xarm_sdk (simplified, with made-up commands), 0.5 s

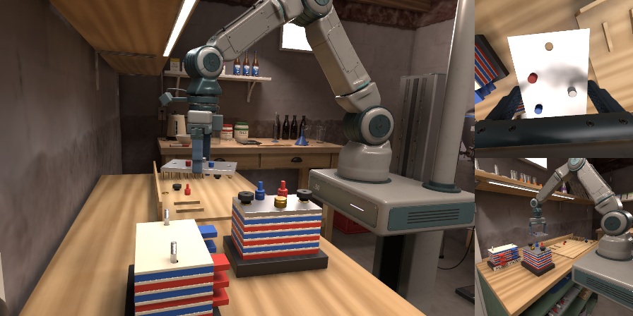R 565 75 1046, 0 1 -100, -33 -94 -1, 100. Base. Camera 680 756 1180, -28 -95 -17, -96 27 4
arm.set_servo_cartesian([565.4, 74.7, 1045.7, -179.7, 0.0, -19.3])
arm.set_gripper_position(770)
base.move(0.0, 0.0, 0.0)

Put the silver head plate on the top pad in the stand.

arm.set_servo_cartesian([576.2, 149.4, 1045.3, -179.9, 0.0, 12.6])
arm.set_gripper_position(663)
base.move(0.2, 0.0, 0.0)
